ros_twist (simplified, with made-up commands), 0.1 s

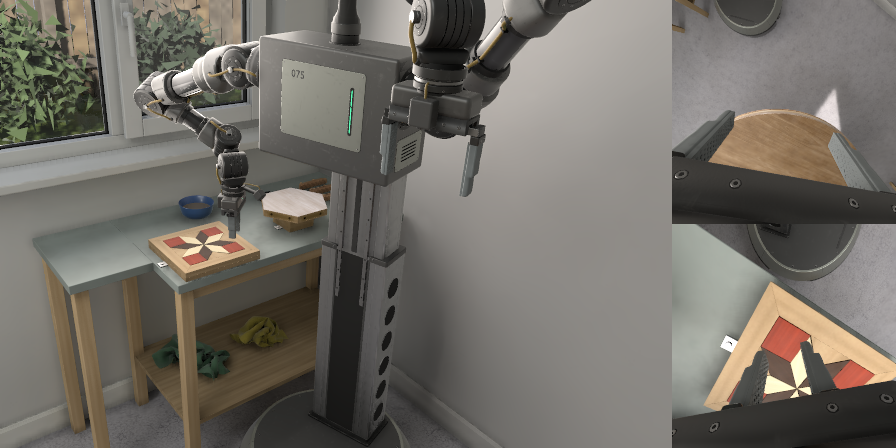R -1 -378 86, 0 0 -100, 88 47 0, 39. L 466 404 603, 0 0 -100, 0 100 0, 110. Base. Camera 1190 710 892, -77 -47 -43, -55 83 6

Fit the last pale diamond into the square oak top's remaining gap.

right_twist: {linear: {x: -0.159, y: 0.121, z: 0.012}, angular: {x: 0.00, y: 0.00, z: 0.00}}
right_gripper: {position: 0.070}
left_twist: {linear: {x: 0.000, y: 0.000, z: 0.000}, angular: {x: 0.00, y: 0.00, z: 0.00}}
left_gripper: {position: 0.110}
cmd_vel: {linear: {x: 0.000, y: 0.000}, angular: {z: 0.00}}
